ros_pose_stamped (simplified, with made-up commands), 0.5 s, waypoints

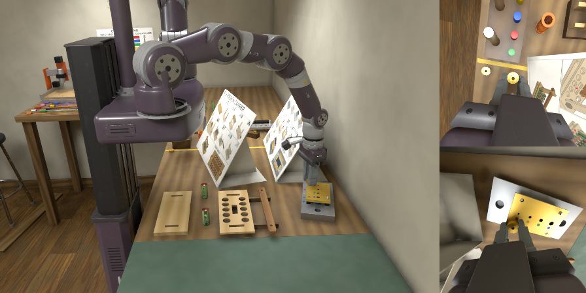R 494 34 924, 0 1 -100, 22 -98 -1, 24. L 48 454 941, 0 31 -95, 100 -1 0, 24. Base. Camera 188 -994 1488, 0 92 -39, 100 -2 -3
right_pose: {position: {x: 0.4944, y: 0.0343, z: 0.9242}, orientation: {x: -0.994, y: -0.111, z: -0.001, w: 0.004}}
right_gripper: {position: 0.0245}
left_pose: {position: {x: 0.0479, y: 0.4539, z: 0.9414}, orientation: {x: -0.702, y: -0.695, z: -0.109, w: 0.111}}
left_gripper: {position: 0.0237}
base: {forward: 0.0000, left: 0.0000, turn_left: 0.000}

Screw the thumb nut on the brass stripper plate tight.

right_pose: {position: {x: 0.4940, y: 0.0339, z: 0.9242}, orientation: {x: -0.933, y: 0.359, z: 0.002, w: 0.004}}
right_gripper: {position: 0.0395}
left_pose: {position: {x: 0.0482, y: 0.4538, z: 0.9416}, orientation: {x: -0.702, y: -0.695, z: -0.109, w: 0.111}}
left_gripper: {position: 0.0129}
base: {forward: 0.0002, left: -0.0001, turn_left: 0.000}
